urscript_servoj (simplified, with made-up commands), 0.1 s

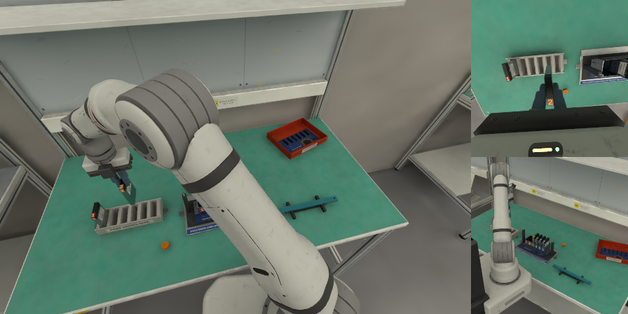R joints -53 37 85 -2 60 43, 428 473 226, 0 -4 -100, 19 -98 4, 13. Torso joints 564. Base. Camera 3 146 775, 68 -4 -73, -5 -100 0
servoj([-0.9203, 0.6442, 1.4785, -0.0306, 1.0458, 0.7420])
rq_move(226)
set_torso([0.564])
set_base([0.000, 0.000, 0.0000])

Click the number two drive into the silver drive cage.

servoj([-0.8557, 0.5553, 1.6188, -0.0336, 0.9920, 0.6816])
rq_move(255)
